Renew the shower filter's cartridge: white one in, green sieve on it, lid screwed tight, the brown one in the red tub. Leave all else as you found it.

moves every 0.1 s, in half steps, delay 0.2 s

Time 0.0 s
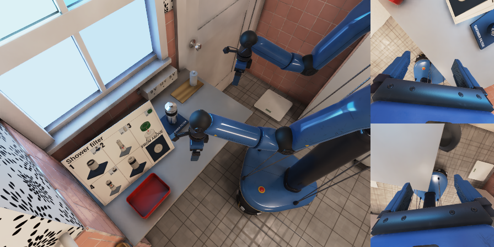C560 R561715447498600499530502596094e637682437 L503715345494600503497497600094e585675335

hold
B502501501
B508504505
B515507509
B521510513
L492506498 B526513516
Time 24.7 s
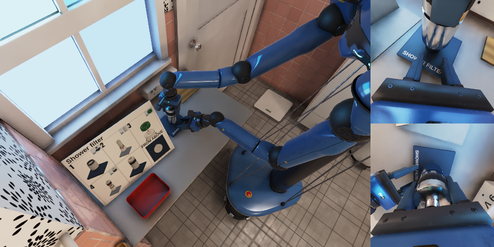C560 R476731402500600500407500538060e555673416 L487753399425560526533500594040e592709333

R496500500500430500500
R496500500500408500500
R496500500500400500500
R496500500500398500500
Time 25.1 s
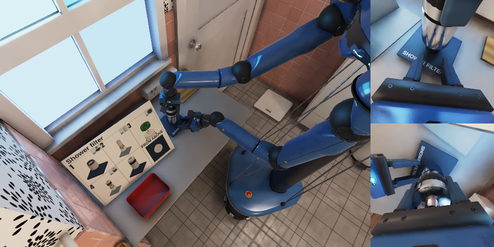C560 R476731402500600500400500499060e555673416 L487753399425560526533500594040e592709333

R496500500500396500500
R496500500500396500500
R496500500500396500500
R496500500500396500500
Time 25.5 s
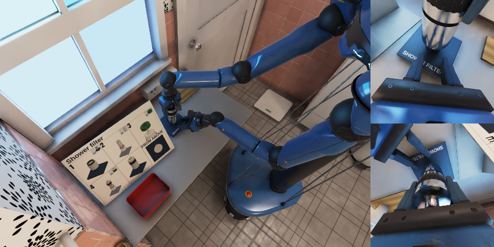C560 R476730402500600500429500430060e555673416 L487753399425560526533500594040e592709333

R496500500500396500500
R496500500500398500500
R496500500500398500500
R496500500500396500500
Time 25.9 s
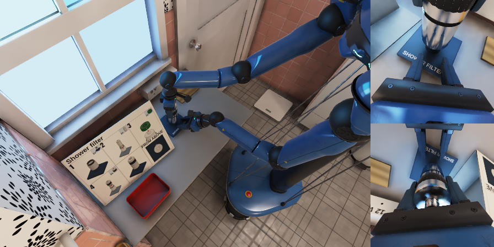C560 R476730402500600500499500400060e555673416 L487753399425560526533500594040e592709333

R496500500500396500500
R496500500500396500500
R496500500500396500500
R496500500500396500500
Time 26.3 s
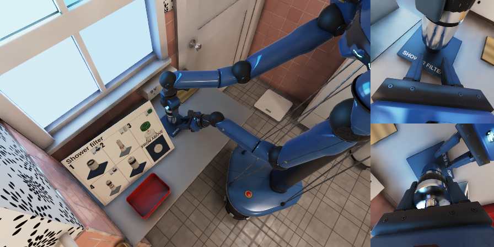C560 R476730402500600500569500427060e555673416 L487753399425560526533500594040e592709333

R496500500500396500500
R496500500500396500500
R496500500500398500500
R496500500500398500500
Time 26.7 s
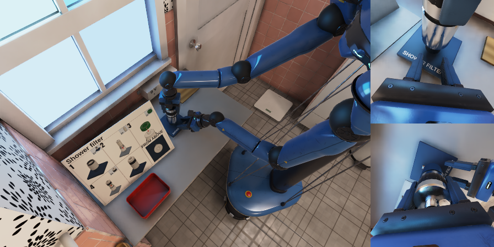C560 R476730402500600500600500497060e555673416 L487753399425560526533500594040e592709333

R496500500500396500500
R496500500500396500500
R496500500500398500500
R496500500500400500500
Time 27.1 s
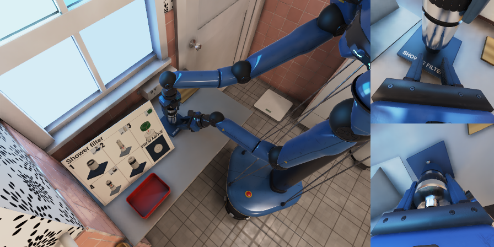C560 R476730402500600500574500567060e554673416 L487753399425560526533500594040e592709333

R496500500500418500500
R496500500500444500510
R496500500500470500500
hold
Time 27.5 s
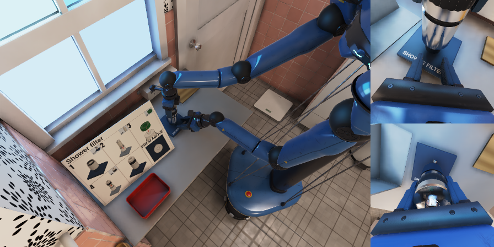C560 R476730402500600500522500597060e555673416 L487753399425560526533500594040e592709333

hold
R498500502500502500500
R500500502500520500500
R500502500500542500500
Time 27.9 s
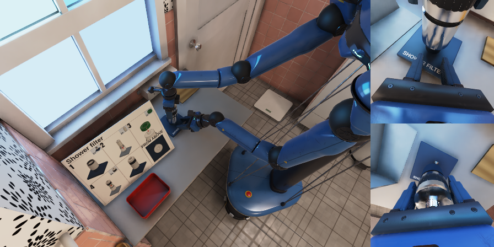C560 R476730402500600500510500600070e554672416 L486753399425560526533500594040e592709333

R500502500500568500500
R498500500500590500500
R498500500500600498500
R498502500500602498500
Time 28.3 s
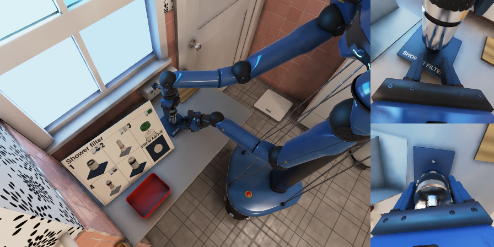C560 R476730403500600500548500588070e555673416 L487753399425560526533500594040e592709333

R498502500500602500500
R500500500500602500500
R500500500500600500500
R498502500500600500500
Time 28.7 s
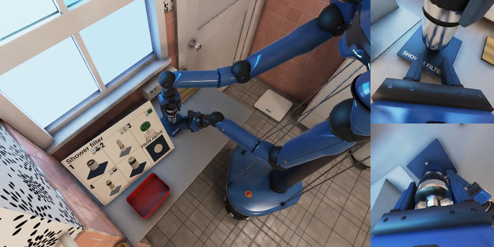C560 R476730402500600500596500529070e554672416 L486753399425560526533500594040e592709333

R498502500500602500500
R498500500500602500500
R498500500500602500500
R500500500500602500500
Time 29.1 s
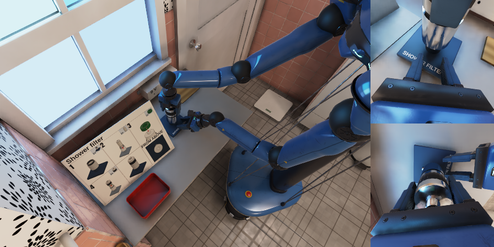C560 R476730402500600500589500454070e554672416 L487753399425560526533500594040e592709333

R500502500500602500500
R498502500500600500500
R498500500500602500500
R498500500498602500500
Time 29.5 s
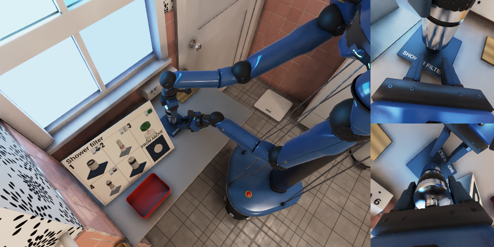C560 R476730402500600500541500409070e555673416 L487753399425560526533500594040e592709333

R498502502498602500500
R498500502500600500500
R498500500500600500500
R498500500500602500500
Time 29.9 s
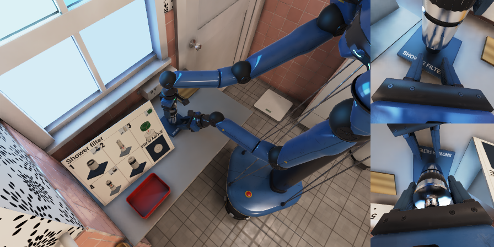C560 R476730403499600500456499410070e555673416 L487753399425560526533500594040e592709333

R498502500500602500500
R498500500500602500500
R500500500500602500500
R500500500500598500500
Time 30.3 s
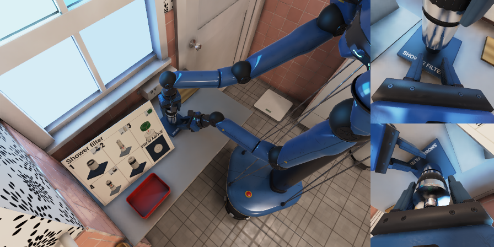C560 R476730402499600500406499466070e555673416 L487753399425560526533500594040e592709333

R500502500500578500500
R498502502500554500500
R498502502500528500500
hold
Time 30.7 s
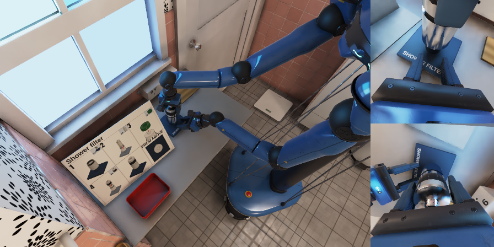C560 R476730402500600501405499530070e555673416 L487753399425560526533500594040e592709333

hold
R498500500500500500478
hold
hold
hold
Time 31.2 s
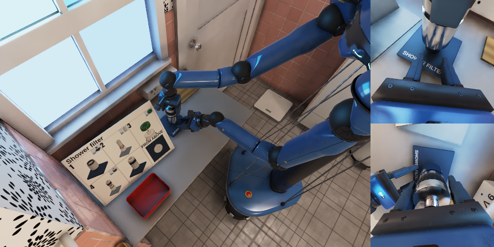C560 R476730403500600501407499538070e555673416 L487753399425560526533500594040e592709333

hold
hold
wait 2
R496502500500480500500
R496502500500456500500
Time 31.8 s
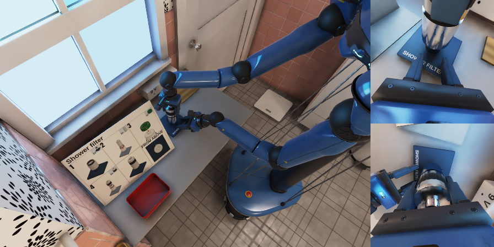C560 R476730402500600501407500538060e555673416 L487753399425560526533500594040e592709333

R496500502500430500500
R496500502500408500500
R496500502500398500500
R496500500500398500500
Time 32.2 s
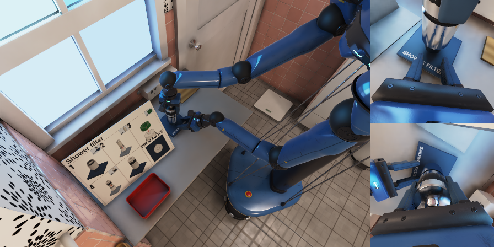C560 R476730402500600500400500508060e555673416 L487753399425560526533500594040e592709333

R496500500500398500500
R496500500500396500500
R496500502500396500500
R496500502500396498500
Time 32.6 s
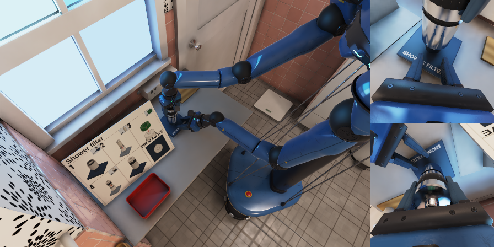C560 R476730402499600500422500437060e555673416 L487753399425560526533500594040e592709333

R496500500500398498500
R496500500500398500500
R496500500500396500500
R496500500500396498500
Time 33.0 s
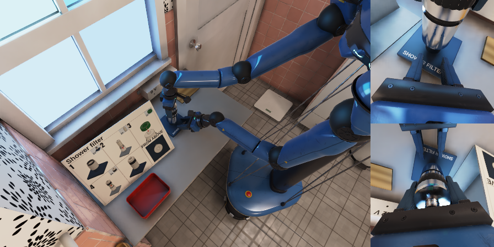C560 R476730402500600500489500401060e555673416 L487753399425560526533500594040e592709333

R496500500500398500500
R496500500500398500500
R496500500500396500500
R496500500500396500500
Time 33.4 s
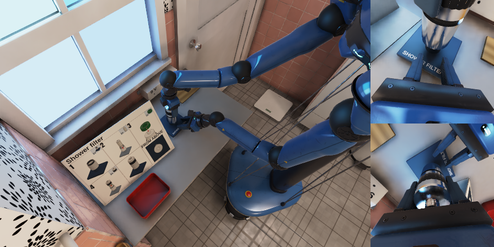C560 R476729402500600499561500421060e555673416 L487753399425560526533500594040e592709333

R496500500500398500500
R496500500500398500500
R496500500500398500500
R496500500500398500500
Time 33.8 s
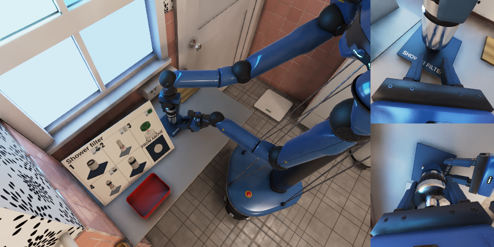C560 R476729403500600500599500487060e554673416 L487753399425560526533500594040e592709333

R496500500500398500500
R496500500500398500500
R496500500500398500500
R496500500500402500500
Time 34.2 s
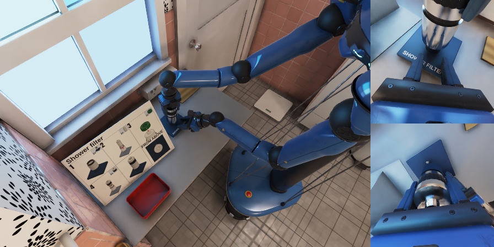C560 R476729403501600500580500560060e554672416 L487753399425560526533500594040e592709333

R496502500500420500500
R498500500500444500500
R498496500500472502500
R498488500
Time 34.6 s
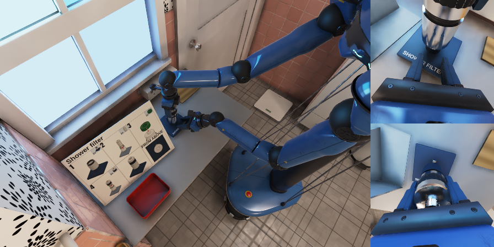C560 R476729402501600500522500598060e554672416 L487753399425560526533500594040e592709333

R498472500500498500500
R498456500
R498446500
R500446500
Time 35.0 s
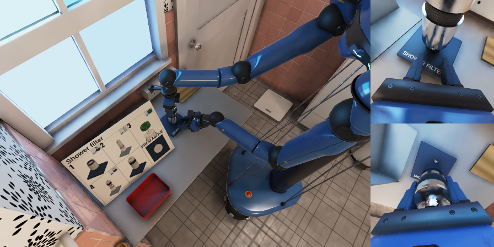C560 R476726402500600500509500600060e555673416 L486753399425560526533500594040e592709333

R500458502
R498472502
R498486500
hold
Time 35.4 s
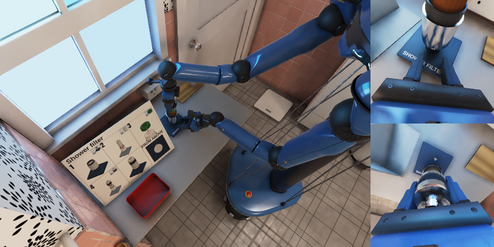C560 R476716402500600500509500600060e553671415 L486753399425560526533500594040e592709333

hold
hold
R503498512500504508500 L504500498
R511494527499508516500 L504482496
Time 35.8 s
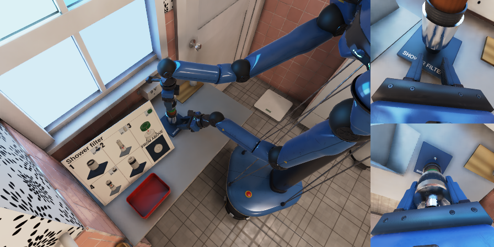C560 R476713402500600500509500600060e553670415 L486753399425560526533500594040e592709333

R522490541497512524500 L504450498
R530486551497514530500 L506426500500500500524
R533484558497514532500 L504410500500500500500
R533482558496516534500 L498404502
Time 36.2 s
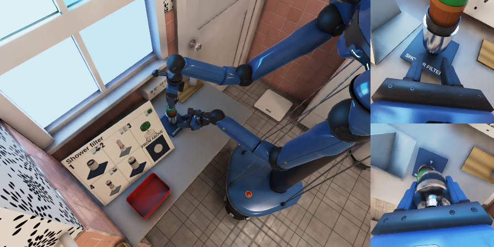C560 R479712409486599499516503599060e560680418 L487746398426562526533500594040e593709332

R531482559496516534500 L484414505
R533482562499516532500 L476434507
R535480568499518532500 L482462505
R541478572501520532500 L494488504
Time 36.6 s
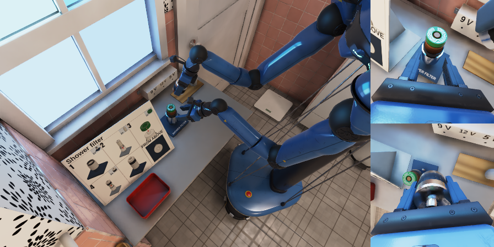C560 R486708420463593500524510596060e576694425 L486728399426562526533500594051e590709334

R545474576501520532500
R549474578503522530500
R550474582503522526500
R550474586503522524500
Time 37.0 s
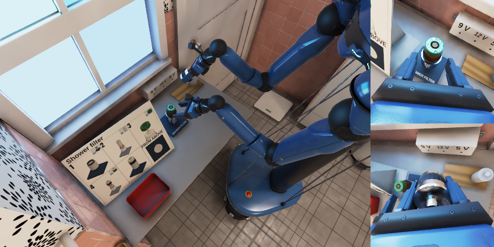C560 R494703436442581506535518592060e592703430 L484724400426562526533500594064e588708336

R554476588505524520500
R556476589505524516500
R558474591503524514500
R560474591504524510500
